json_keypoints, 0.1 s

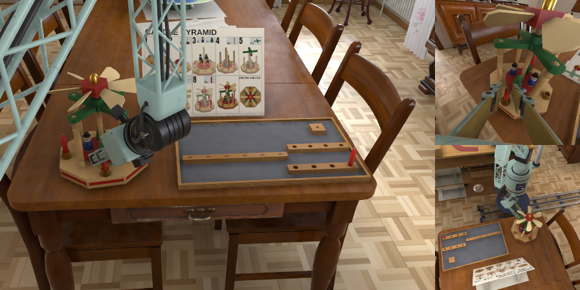R 599 -173 853, 60 49 -64, 63 -78 -1, 30. Base. Camera -358 -345 1544, 82 -11 -57, -11 -99 4
{"arm": {"points": [527.6, -230.9, 930.0, 583.5, -153.4, 853.2, 614.6, -191.9, 853.0]}, "base": [0.0, 0.0, 0.000]}

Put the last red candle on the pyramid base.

{"arm": {"points": [509.7, -245.7, 948.9, 565.7, -168.3, 872.2, 596.8, -206.8, 872.0]}, "base": [0.1, 0.0, 0.000]}
